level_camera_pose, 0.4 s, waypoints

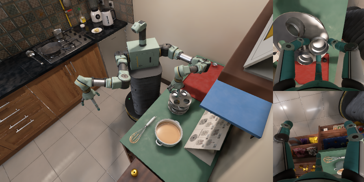R -397 881 624, 0 100 0, 99 0 17, 142, tips 0 -82 147, 71 41 147, -71 41 147. L 261 914 715, 0 100 0, -95 0 30, 57, tips 0 37 146, 31 -18 146, -32 -18 146. Base. Camera 1069, -5 77 63, 100 6 0
R401720406500600500599500517142t500500500i500500500m500500500 L565728429500600500405500530057t500500500i500500500m500500500 B500500500

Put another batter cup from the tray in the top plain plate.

L565728429500600500405500530063t500502500i502498500m498499500
